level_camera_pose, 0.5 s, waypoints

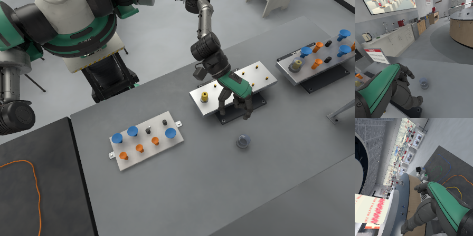R -655 172 94, 24 -10 -97, -91 32 -26, 96, tips 15 -12 123, 21 106 124, 4 106 125, -13 107 122, -28 104 102. L 138 538 270, 0 92 -40, -93 15 35, 35, tips 15 -12 124, 15 -81 125, 7 -44 74, -9 -40 66, -21 -39 59. Base. Camera 665, -7 90 44, 100 8 0
R336543274524490403409532474096t500500500i500500500m500500500r500500500l500500500 L534634318500592460407515535035t500500500i500500500m500500500r500500500l500500500 B500500500

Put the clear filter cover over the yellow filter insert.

L544642304499600497425501566035t501500500
